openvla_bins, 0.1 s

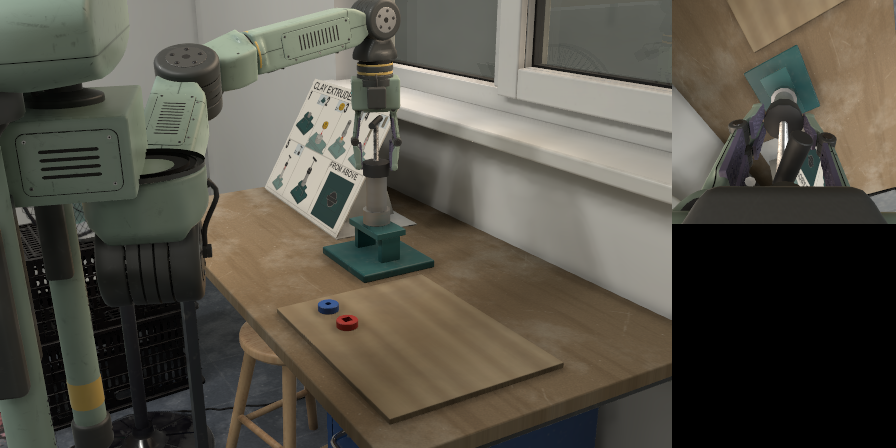R 73 -119 1365, 3 94 33, -100 3 0, 49. Base. Camera 540, -3 -94 -33

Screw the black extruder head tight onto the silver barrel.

128 128 128 128 128 128 19 128 128 128
